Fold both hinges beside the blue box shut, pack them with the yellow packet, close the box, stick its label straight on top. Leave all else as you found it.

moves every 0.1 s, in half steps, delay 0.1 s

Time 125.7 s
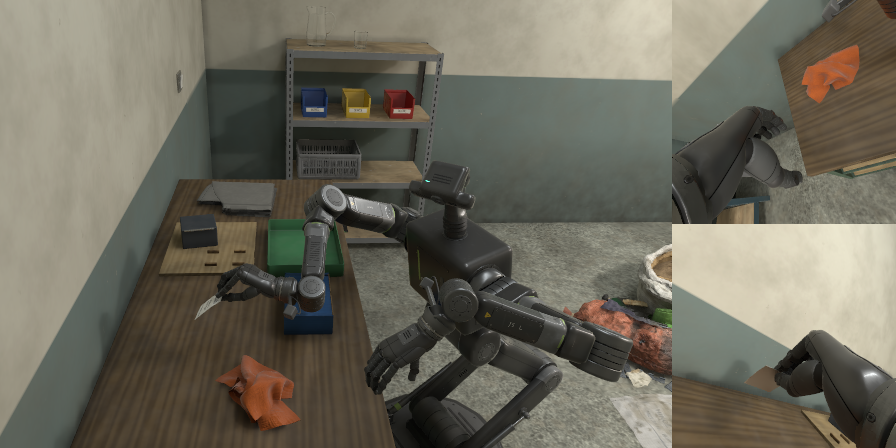C527 R439697527416553502447416515000t515539624i521549625m503551625r488546621l473549609e499666597 L536700463497600499597503524070t515496625i521410625m504411625r487410622l472408608e636674459

R564498446499480502500e497530485
R532498474t502511497i499498499e497522489
Rt502512496i499497498m501495497e500506496
Rt502509497i500499499m501496498
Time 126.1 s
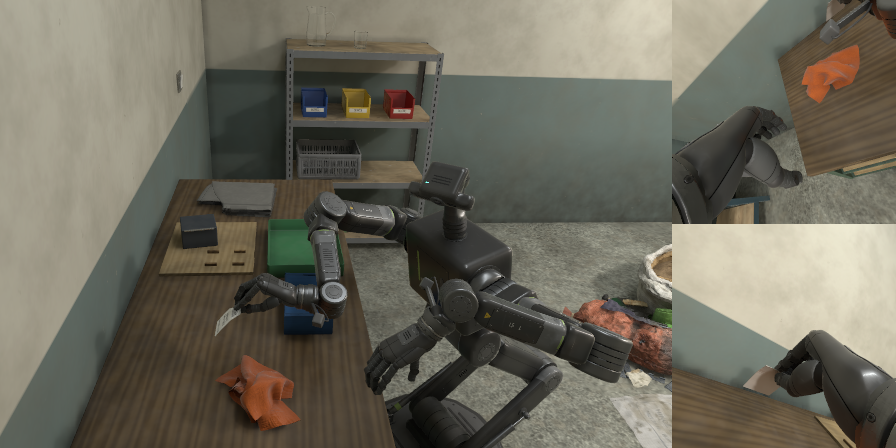C527 R450697517415552493447416510000t515539624i521549625m504551625r488546621l473549609e499670594 L536700463497600499597503524070t515496625i521410625m504411625r487410622l472408608e636674459

hold
hold
hold
R499498502
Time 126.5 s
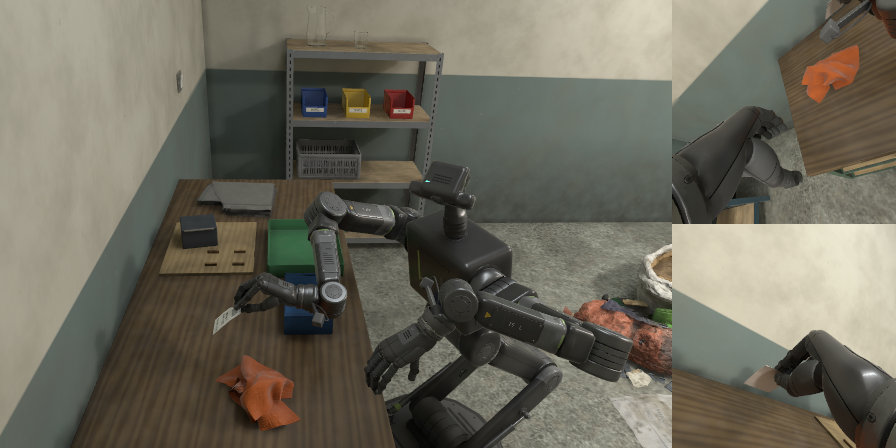C527 R450697517415553493447416510000t515539624i522549625m504551625r488546621l473549609e499670594 L536700463497600499597503524070t515496625i521410625m504411625r487410622l472408608e636674459

hold
hold
hold
B497499500
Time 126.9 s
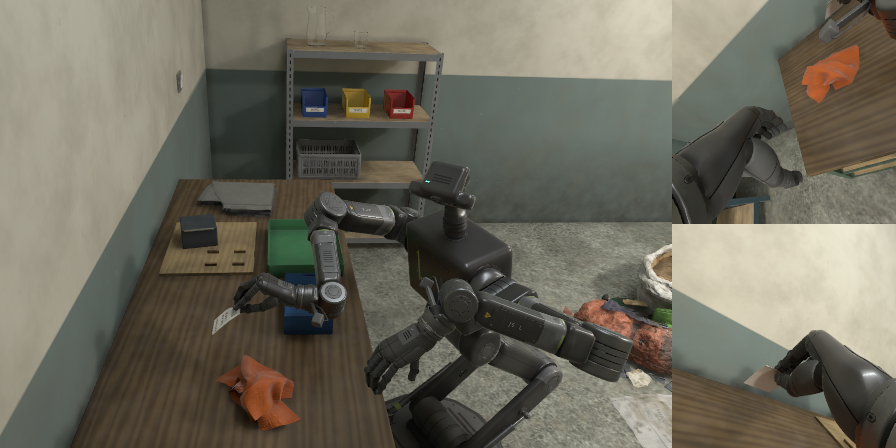C527 R449697517415553493447416510000t515539624i522549625m504551625r488546621l473549609e499670594 L536700463497600499597503524070t515496625i521410625m504411625r487410622l472408608e636674459

B490495499
B479490497
B468485496
R505492512 B458480494
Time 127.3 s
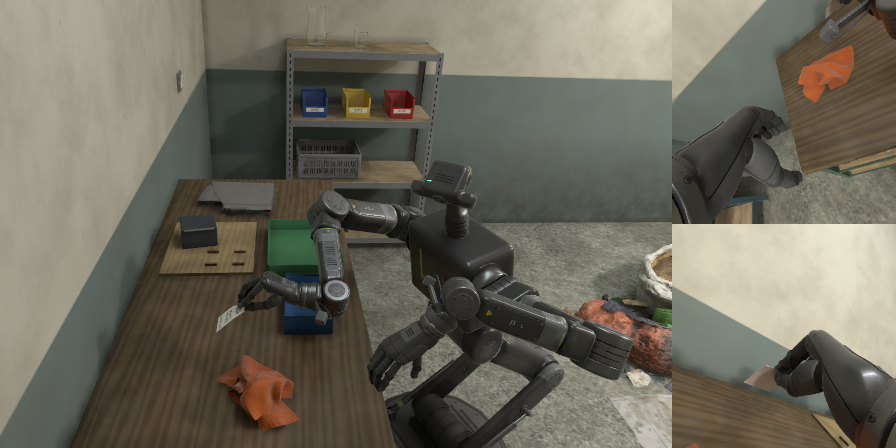C527 R453698522415553493447416510000t515539624i522549625m504551625r488546621l473549609e502670598 L539701468497600500597503524070t515496625i521410625m504411625r487410622l472408608e639674462

B451476494
B446474493
B443473493
B442473492
